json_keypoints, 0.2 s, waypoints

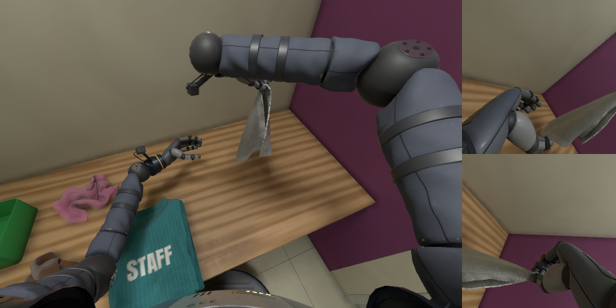R 610 -90 464, 6 -74 -67, 100 0 9, 0, tips 16 38 125, 21 53 126, 5 51 126, -12 46 122, -28 49 109. L 584 129 211, 4 -100 -9, -100 -4 0, 60, tips 15 -9 124, 21 -84 126, 4 -84 125, -12 -85 122, -28 -86 109. Base. Head 0 52. Camera 126 0 752, 62 0 -78, 0 -100 0
{"right": {"points": [602.2, -1.6, 544.8, 599.6, -90.2, 463.3, 619.5, -90.2, 465.1], "thumb": [15.7, 38.5, 124.6], "index": [21.2, 53.2, 126.4], "middle": [4.7, 51.4, 126.4], "ring": [-12.3, 46.5, 122.0], "little": [-27.6, 48.6, 109.2]}, "left": {"points": [579.0, 248.6, 221.5, 543.6, 127.7, 210.8, 623.7, 130.8, 210.9], "thumb": [14.8, -9.0, 124.2], "index": [21.0, -84.0, 125.6], "middle": [3.8, -84.4, 125.0], "ring": [-12.4, -84.9, 121.7], "little": [-27.7, -86.3, 108.9]}, "base": [0.0, 0.0, 0.000], "head": [-0.001, 0.901]}

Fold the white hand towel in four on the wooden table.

{"right": {"points": [611.8, 11.6, 524.6, 602.9, -91.0, 462.2, 622.9, -91.4, 463.3], "thumb": [21.0, 79.0, 101.5], "index": [18.9, 27.9, 114.0], "middle": [4.9, 38.9, 119.5], "little": [-28.0, 49.1, 109.1]}, "left": {"points": [578.5, 248.7, 221.8, 543.1, 127.7, 210.9, 623.1, 130.8, 210.9], "thumb": [14.9, -8.8, 124.2], "index": [20.9, -84.2, 125.6], "middle": [3.8, -84.6, 125.0], "ring": [-12.4, -85.2, 121.7], "little": [-27.5, -85.8, 108.8]}, "head": [0.003, 0.901]}
